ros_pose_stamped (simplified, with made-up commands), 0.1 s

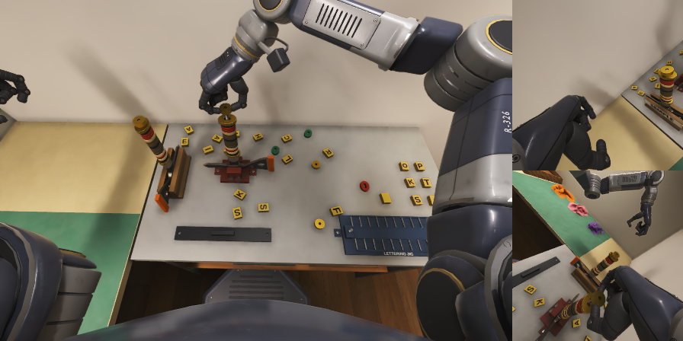R 469 79 1038, 0 0 -100, -26 97 0, 11, tips 17 28 107, 18 63 109, 7 45 63, -10 42 56, -22 42 51. L 419 499 1079, -1 -9 -100, -98 18 0, 26, tips 16 -19 107, 16 -75 108, 6 -44 74, -10 -40 66, -21 -39 59. Base. Head 1 60. Camera 100 3 1410, 50 1 -87, 2 -100 0
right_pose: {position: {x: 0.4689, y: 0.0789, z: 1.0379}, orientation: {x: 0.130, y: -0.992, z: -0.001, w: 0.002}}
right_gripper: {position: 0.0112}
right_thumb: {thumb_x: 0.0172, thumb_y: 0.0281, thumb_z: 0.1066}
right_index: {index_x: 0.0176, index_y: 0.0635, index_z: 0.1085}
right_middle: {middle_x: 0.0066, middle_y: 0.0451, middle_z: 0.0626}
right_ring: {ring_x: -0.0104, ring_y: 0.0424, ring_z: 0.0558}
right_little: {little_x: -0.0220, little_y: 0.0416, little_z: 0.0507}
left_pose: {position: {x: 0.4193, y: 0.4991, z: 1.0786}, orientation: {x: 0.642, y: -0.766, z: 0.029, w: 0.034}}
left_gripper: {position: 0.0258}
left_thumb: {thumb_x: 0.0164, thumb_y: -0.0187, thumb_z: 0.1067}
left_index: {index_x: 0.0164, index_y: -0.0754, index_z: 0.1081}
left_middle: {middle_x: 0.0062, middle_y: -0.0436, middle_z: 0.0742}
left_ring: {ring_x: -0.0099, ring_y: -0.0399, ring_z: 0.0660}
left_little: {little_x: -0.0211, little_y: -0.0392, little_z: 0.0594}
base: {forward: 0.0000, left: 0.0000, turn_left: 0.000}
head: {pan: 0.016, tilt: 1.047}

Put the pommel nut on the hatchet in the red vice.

right_pose: {position: {x: 0.4686, y: 0.0789, z: 1.0331}, orientation: {x: 0.130, y: -0.992, z: -0.001, w: 0.002}}
right_gripper: {position: 0.0000}
right_thumb: {thumb_x: 0.0170, thumb_y: 0.0300, thumb_z: 0.1048}
right_index: {index_x: 0.0187, index_y: 0.0568, index_z: 0.1058}
right_middle: {middle_x: 0.0066, middle_y: 0.0444, middle_z: 0.0631}
right_ring: {ring_x: -0.0107, ring_y: 0.0426, ring_z: 0.0556}
right_little: {little_x: -0.0213, little_y: 0.0408, little_z: 0.0514}
left_pose: {position: {x: 0.4195, y: 0.4990, z: 1.0785}, orientation: {x: 0.642, y: -0.766, z: 0.029, w: 0.033}}
left_gripper: {position: 0.0254}
left_thumb: {thumb_x: 0.0162, thumb_y: -0.0191, thumb_z: 0.1075}
left_index: {index_x: 0.0168, index_y: -0.0754, index_z: 0.1081}
left_middle: {middle_x: 0.0062, middle_y: -0.0437, middle_z: 0.0739}
left_ring: {ring_x: -0.0099, ring_y: -0.0398, ring_z: 0.0660}
left_little: {little_x: -0.0208, little_y: -0.0393, little_z: 0.0594}
base: {forward: 0.0000, left: 0.0001, turn_left: 0.000}
